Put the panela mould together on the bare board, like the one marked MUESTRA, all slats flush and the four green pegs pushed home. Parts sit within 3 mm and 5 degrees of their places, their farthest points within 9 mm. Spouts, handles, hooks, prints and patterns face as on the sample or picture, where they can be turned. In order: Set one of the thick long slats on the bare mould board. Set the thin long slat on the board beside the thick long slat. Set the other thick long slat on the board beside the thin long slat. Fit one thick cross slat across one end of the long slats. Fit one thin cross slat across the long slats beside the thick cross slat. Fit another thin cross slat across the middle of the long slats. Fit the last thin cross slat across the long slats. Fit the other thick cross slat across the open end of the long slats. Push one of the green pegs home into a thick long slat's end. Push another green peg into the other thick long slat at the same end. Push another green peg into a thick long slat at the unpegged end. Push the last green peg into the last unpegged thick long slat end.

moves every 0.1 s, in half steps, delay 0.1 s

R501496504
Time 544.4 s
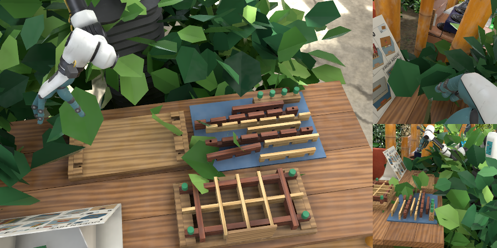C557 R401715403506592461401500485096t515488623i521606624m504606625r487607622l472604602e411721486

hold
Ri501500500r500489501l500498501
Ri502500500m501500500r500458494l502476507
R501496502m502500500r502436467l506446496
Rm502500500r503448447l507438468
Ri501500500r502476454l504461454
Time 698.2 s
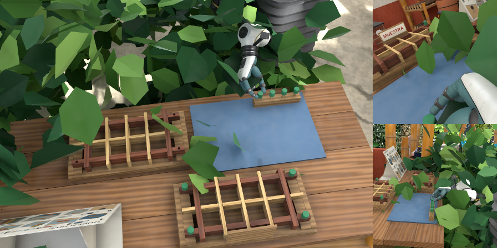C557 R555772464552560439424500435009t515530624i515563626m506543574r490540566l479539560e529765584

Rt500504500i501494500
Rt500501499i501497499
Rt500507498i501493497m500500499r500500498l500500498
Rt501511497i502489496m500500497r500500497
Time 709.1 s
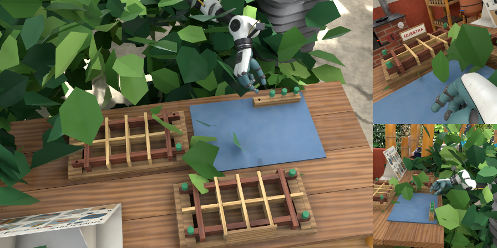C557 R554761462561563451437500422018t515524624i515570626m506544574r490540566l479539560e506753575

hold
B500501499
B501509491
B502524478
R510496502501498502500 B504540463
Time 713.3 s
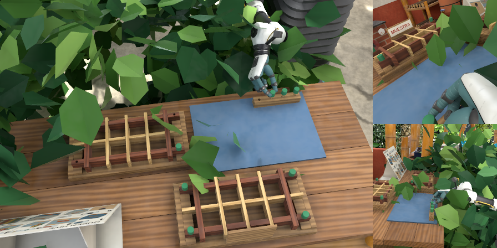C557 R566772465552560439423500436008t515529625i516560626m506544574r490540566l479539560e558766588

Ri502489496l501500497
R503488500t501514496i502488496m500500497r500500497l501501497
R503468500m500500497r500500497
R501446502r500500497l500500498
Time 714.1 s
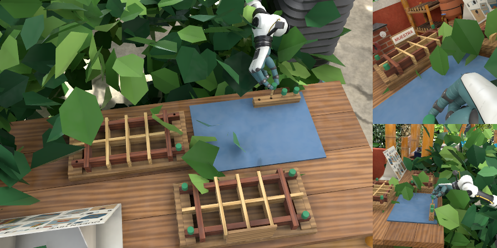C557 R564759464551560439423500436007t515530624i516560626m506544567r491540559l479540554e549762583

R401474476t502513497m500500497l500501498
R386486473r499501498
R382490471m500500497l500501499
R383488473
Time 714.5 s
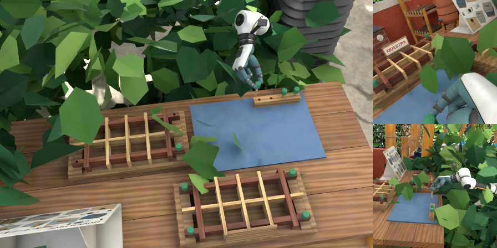C557 R544755460552560439424501435007t515530624i516560626m506544564r490541557l479541552e520741582

R385488472
R381486470m500501499r500502499
R381486470
R382486471
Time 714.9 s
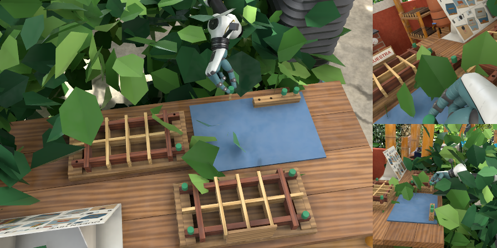C557 R520753454552560439424501435007t515530624i516560626m506545563r490542556l478542551e509724580

R379488471
R379488471
R386488473
R396490475
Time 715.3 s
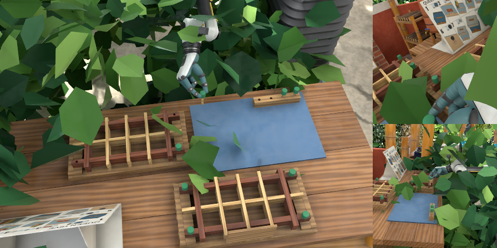C557 R496751448552560439424500435007t515530624i516560626m506545562r490543556l478542551e509721571

R414492478
R436492483
R454492489
R475494495
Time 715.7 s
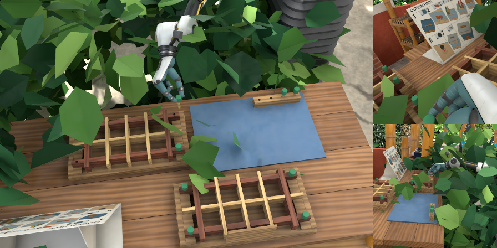C557 R479750443552560439424501435007t515530624i516560626m506545562r490543556l478542551e513721559

R490496501
hold
hold
hold
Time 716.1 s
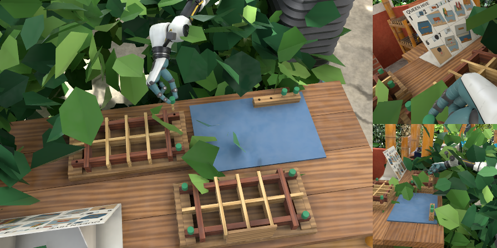C557 R476750443552560439424500436007t515530624i516560626m506545562r490543556l478542551e514721557

hold
R505494503
R505492506
hold
hold
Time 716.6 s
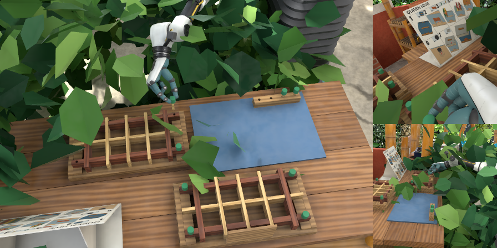C557 R476749443552560439424500436007t515530624i516560626m506545562r490543556l478542551e514721558

hold
R503510503
R502522506
R504530505
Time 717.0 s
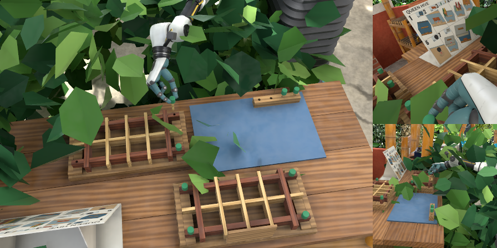C557 R476752443552560439423500436007t515530624i516560626m506545562r490543556l478542551e514722558

R504528505498500501500
R504520505
R504512505
R504508505
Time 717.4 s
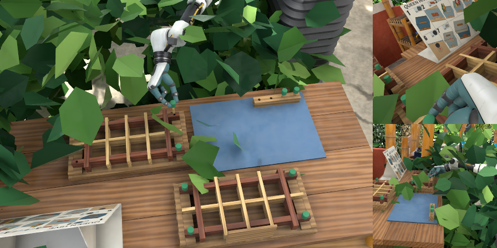C557 R476757444551560439424500436007t515530624i516560626m506545562r490543556l478542551e515724557

R503508503
R503508503
R504508502
R505506503
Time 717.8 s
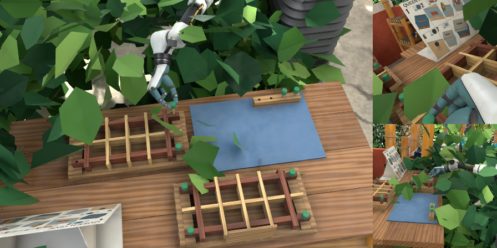C557 R476759443551560438424499436007t516530624i516560626m506545562r490543556l478542551e516724556

hold
hold
hold
Rt501515495i502485494m500500501
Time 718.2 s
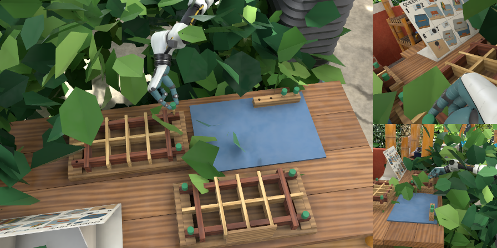C557 R476759444551560438424499436007t516530624i516560626m506545562r490543556l478542551e516724556

R505504503t501521493i503480492
R504510505t502522492i504479491
R503514503
R503514503t501522492
R504514502
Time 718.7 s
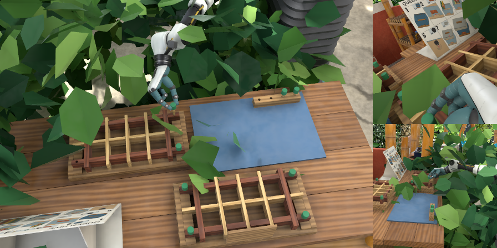C557 R476761444551560438423499436006t520531624i522559626m506545563r490543556l478542551e517725555

R504516502t497521493i497478491m500500499
R504516502
R506518500
R507518502
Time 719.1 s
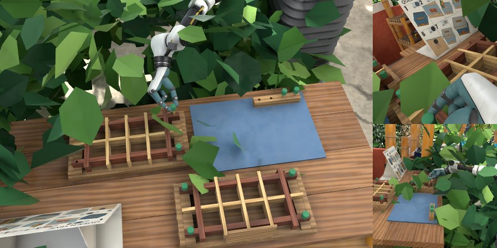C557 R476763444551560438423499436006t517532624i515560626m506545562r490543556l478542551e518725554

R507518502
R505516503
R504516505
R504518505
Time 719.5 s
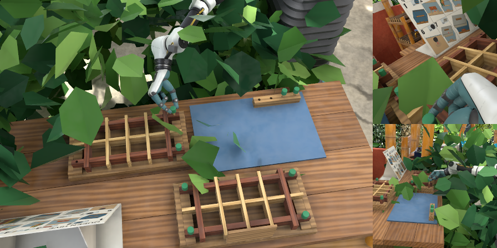C557 R476765443551560438423499436006t517531624i516559626m506545562r490543556l478542551e519725553

R504518505
R505520503
R505520503
R505522503
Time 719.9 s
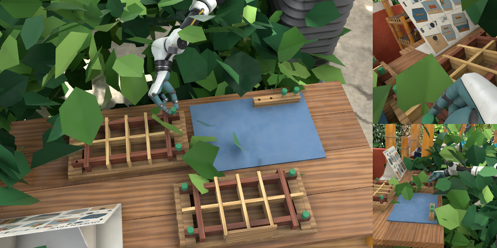C557 R476768443551559438423499436006t517531624i516559626m506545562r490543556l478542551e520726551

R504520505
R504520505
R504518505
R504514505
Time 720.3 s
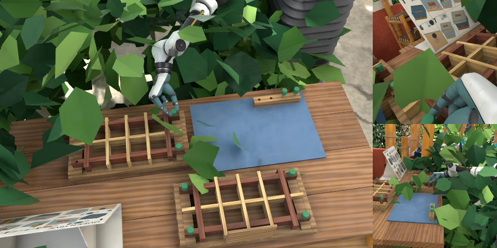C557 R476770443551559438424499436007t517531624i516559626m506545562r490543556l478542551e521725550

R505510503
hold
hold
R504502505t499513496i502487495
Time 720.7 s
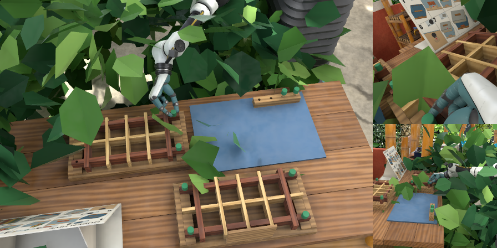C557 R476771443551559438423499436007t518531624i516559626m506545562r490543556l478542551e521725549

R503496503500500500500t499502499i500498499
Rt500498500i500502500
R503494503t500497500i499504500
R504476505t499493500i499510500m500500502r500499501l500499501
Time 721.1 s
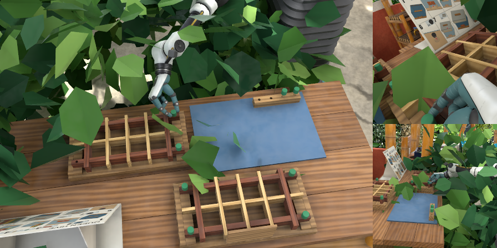C557 R475771443551559438424499436011t518527625i516561626m506545562r490543556l478542551e521725550

R508456506501500502500t498493500i499510500m500497504r500499502l500499504
R522448513t498496500i500506500m500499505r500498506l500499503
R542454519503500500500t498501500i500502500m500499508r500499504l501499506
R566468528r500499507l501499504
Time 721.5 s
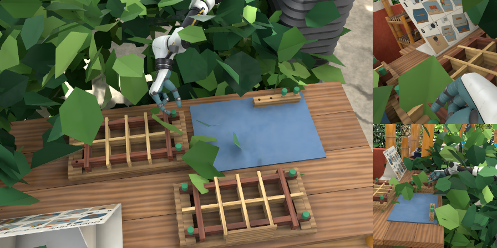C557 R479763445551561439423499436020t516522625i516570626m506544568r490541561l478540555e516727560

R584482534m500500502r500499505l501499504
R596494539500500500500m500500502l500500502
R602496540m500500502
R607494540r500500501l500500501
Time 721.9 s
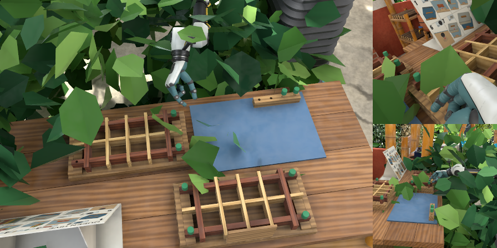C557 R496762452550562439423499436018t515524625i515570626m506543572r490540565l478539559e510726576

R614494542m500500502
R617494545500498500500
R617496548
R617494548502498499500
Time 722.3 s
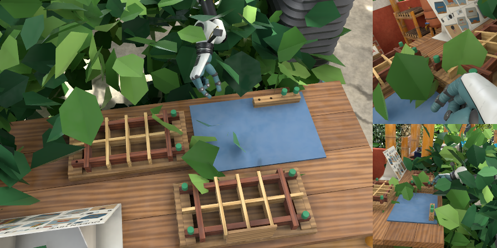C557 R518762460550562440424499435018t515524625i515570626m506543574r490540566l478539560e508723585

R617496545
R614496542
R614496542501500502500
R613494544
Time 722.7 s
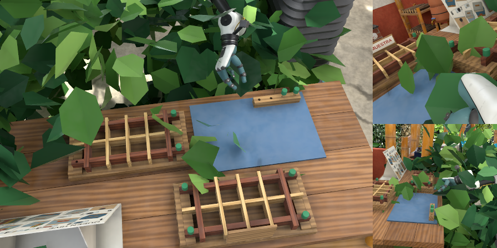C557 R541761469550562440424500436018t515524625i515570626m506543574r490540566l478539560e514734592

R610496541
R605498537
R594498534
R577498529503498500500
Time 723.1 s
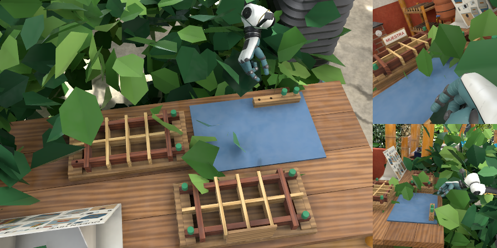C557 R561761477550563440423499436018t515524625i515570626m506543574r490540566l478539560e540758597

R558498522
R538498515
R521500506
hold
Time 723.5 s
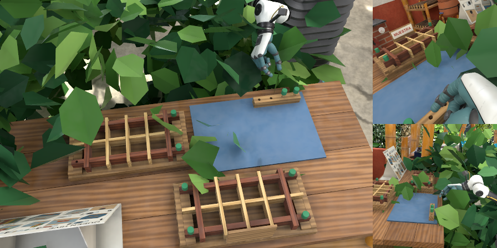C557 R570761480550563441424500435018t515524625i515570626m506543574r490540566l478539560e556765598

hold
hold
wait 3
R502500499
hold
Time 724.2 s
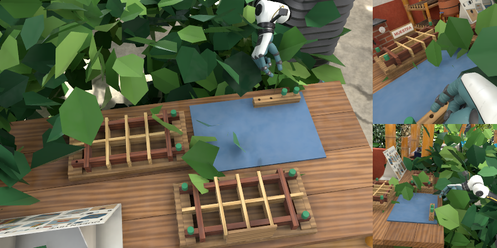C557 R570761480550563441424500435018t515524625i515570626m506543574r490540566l478539560e556765598

hold
hold
R511498485
R521500469497500500500
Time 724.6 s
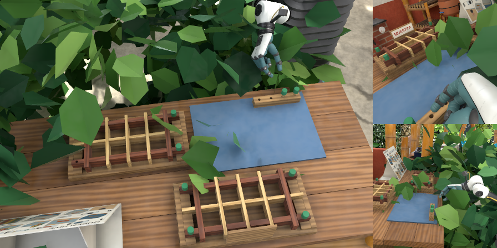C557 R570761479550563441424500435018t515524625i515570626m506543574r490540566l478539560e557765597

R531504450496500498500
R538508442495500497500
R534516448
R526526462497502497500
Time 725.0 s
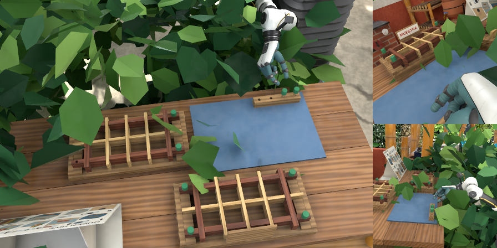C557 R576763469551561440424500435018t515524625i515570626m506543574r490540566l478539560e571769588

R513532481
R505534493
R501530502
R501524502
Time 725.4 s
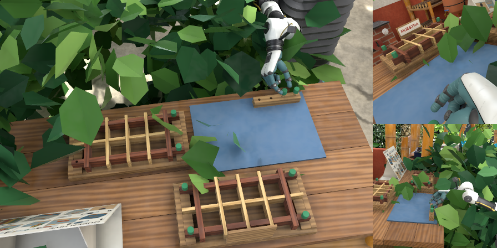C557 R577770466552560439424500436018t515524625i515570626m506543574r490540566l478539560e574769588

R503512500
R503504500
hold
hold
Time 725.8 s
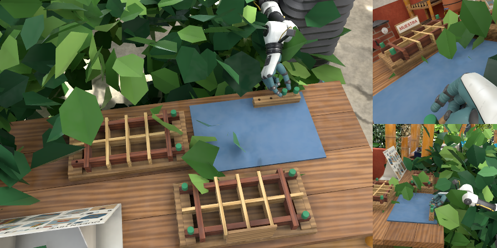C557 R578772466552560439424500436018t515524625i515570626m506543574r490540566l478539560e575769589

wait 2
Rt500505500i500494500
hold
Rt500505500i500494500
Rt500505500i500494500
Ri500494500
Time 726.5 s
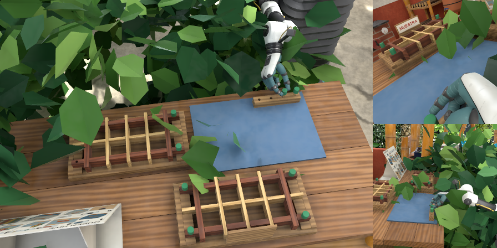C557 R578772466552560439424500436009t515530625i516563626m506543574r490540566l478539560e575769589

Rt499504500i500493500
Rt500503499i501495499
Rt500508497i501492497m500500498r500500498l501500498
Rt501513496i502488495m500500497r500500497
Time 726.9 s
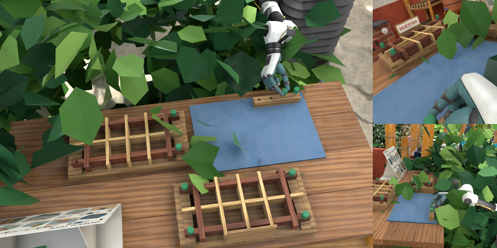C557 R578772466552560439424500436007t515530625i516560626m506543574r490540566l479539559e575769589

Rt501514496l501500497
R501494502t501514496i502488496m500500497r500500497l501500497
R501478502m500500497r500500497
R503456500m500500497r500500497l500500498
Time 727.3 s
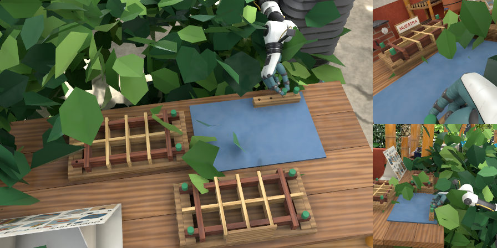C557 R577771467552560439424500436006t515531624i516560625m506544570r490540562l479539556e574769588

R502436499m500500497r500500497l500500498
R496426498
R474434491m500500497r500501497l500501498
R446448480
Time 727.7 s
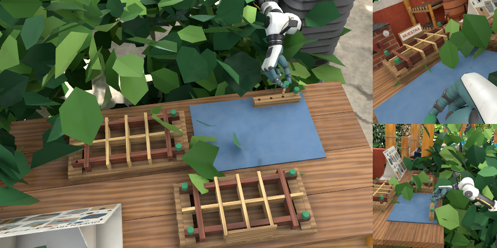C557 R576758466552560439423500436006t515531624i516560626m506544567r490540559l479540554e571768583

R416468469m500500497l500501498
R396480460
R386488455t502513496m500501498r499501499l500501499
R387488456
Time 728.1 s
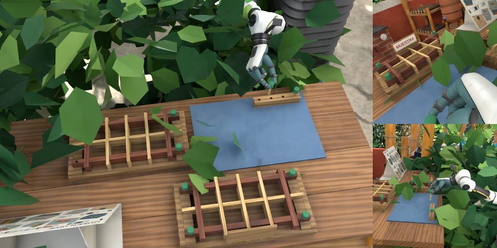C557 R556754458552560439424500435006t515531624i516560626m507544564r490541557l478541552e541757578

R387488456
R387486456r500501499l500501499
R386486458
R386486458
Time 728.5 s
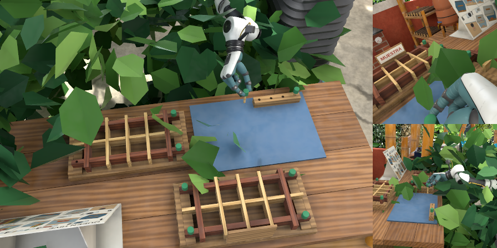C557 R534753449552560439424500435006t515531624i516560626m507545563r490542556l478542551e522742574

R385486456
R385486456
R387488456
R391488458
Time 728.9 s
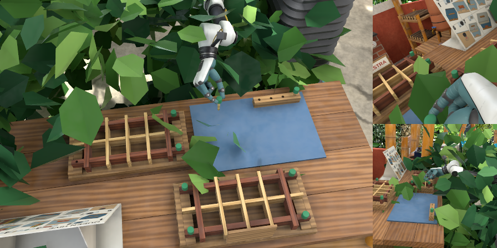C557 R510751440552560439424500435006t515531624i516560626m507545563r490542556l478542551e518734566

R407488464
R423490471
R446494480
R466494487
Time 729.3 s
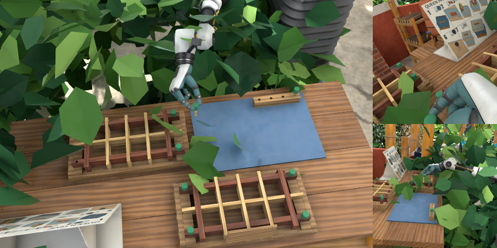C557 R493749434552560439424500435006t515531624i516560626m507545563r490542556l478542551e521729554

R485494494
hold
R503496503
hold
hold
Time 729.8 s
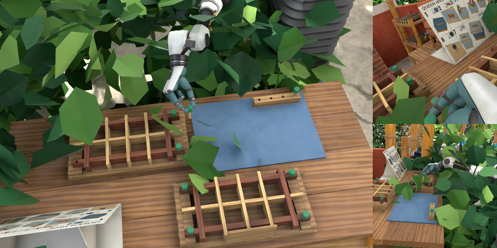C557 R491749433552560439424500436006t515531624i516560626m507545563r490542556l478542551e522728551

hold
hold
R502494506
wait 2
R503494503
hold
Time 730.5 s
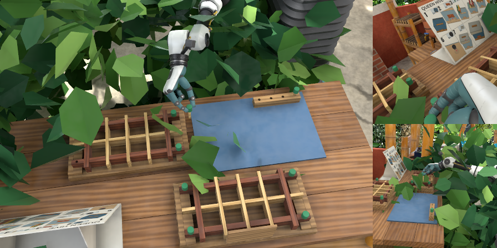C557 R491749433552560439424500436006t515531624i516560626m507545563r490542556l478542551e521728552

hold
B500498500
B501494500
B503486500
B506478500
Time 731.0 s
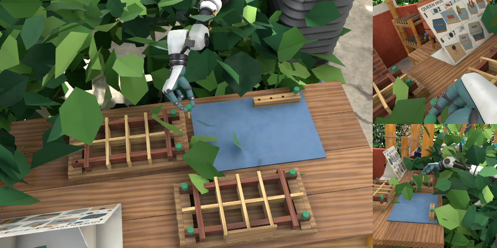C557 R489748433551560439424500436006t515531624i516560626m507545563r490542556l478542551e519728551

B507471500
B508465499
B509459499
B511454499
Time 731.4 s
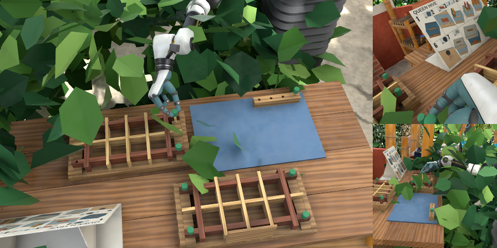C557 R474749427551560439423500436006t515531624i516560626m507545563r490542556l478542551e505728546

B512449500
B513446500
B513443499
B514441499
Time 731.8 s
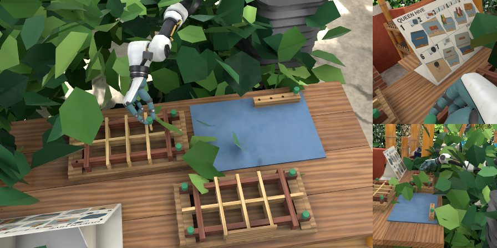C557 R452749419551560439423500436006t515531624i516560626m507545563r490542556l478542551e483728538

B514441499
B514441500
B514440500
B513443499
